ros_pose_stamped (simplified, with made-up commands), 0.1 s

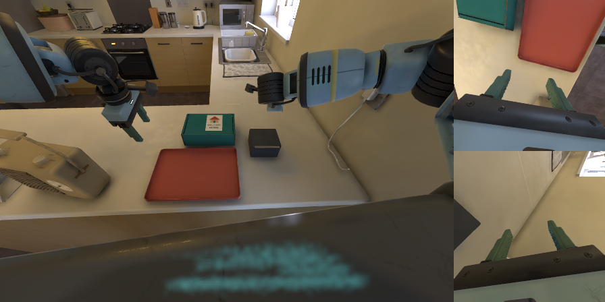R 606 -290 219, 68 -52 -52, 57 -8 82, 70. L 501 205 209, 18 -2 -98, -97 14 -18, 70. Base. Head -8 49. Camera 95 -11 525, 65 -9 -75, -14 -99 0
right_pose: {position: {x: 0.6063, y: -0.2904, z: 0.2191}, orientation: {x: 0.719, y: 0.494, z: 0.150, w: 0.464}}
right_gripper: {position: 0.0701}
left_pose: {position: {x: 0.5015, y: 0.2054, z: 0.2094}, orientation: {x: -0.652, y: 0.752, z: -0.067, w: 0.061}}
left_gripper: {position: 0.0698}
base: {forward: 0.0000, left: 0.0000, turn_left: 0.000}
head: {pan: -0.141, tilt: 0.854}

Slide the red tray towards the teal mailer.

right_pose: {position: {x: 0.6064, y: -0.2906, z: 0.2192}, orientation: {x: 0.719, y: 0.494, z: 0.150, w: 0.464}}
left_pose: {position: {x: 0.4989, y: 0.2159, z: 0.2184}, orientation: {x: -0.652, y: 0.753, z: -0.066, w: 0.062}}
base: {forward: 0.0002, left: -0.0001, turn_left: 0.000}
head: {pan: -0.139, tilt: 0.854}
